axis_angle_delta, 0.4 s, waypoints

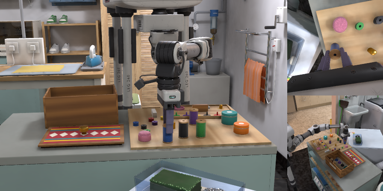R 881 -200 54, 0 -1 -100, -99 12 0, 29. Base. Camera 1835 -526 390, -94 25 -23, 26 97 -2

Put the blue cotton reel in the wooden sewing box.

position: -1.0 -0.5 2.0; gripper: 0.0
base: 0.0 0.0 0.0
